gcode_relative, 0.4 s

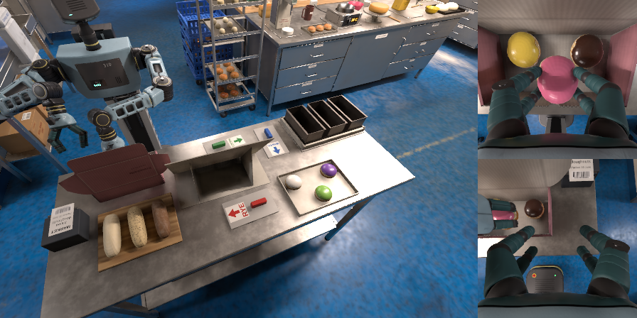R 501 -154 189, 57 0 -82, 0 -100 0, 65, tips 19 -41 131, 19 41 131, -19 41 131, -19 -41 131. L 578 -1 94, 31 1 -95, 1 -100 0, 44, tips 19 30 131, 19 -30 131, -19 -29 131, -19 30 131. Base. Camera 1293 251 863, -58 24 -78, 36 93 2

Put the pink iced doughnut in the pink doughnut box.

T1 G91 G1 X-0.2 Y0.3 Z0.1 A0.0 B0.0 C0.0 S65.3
T2 G91 G1 X1.1 Y0.1 Z-44.1 A0.4 B0.3 C0.1 S40.9
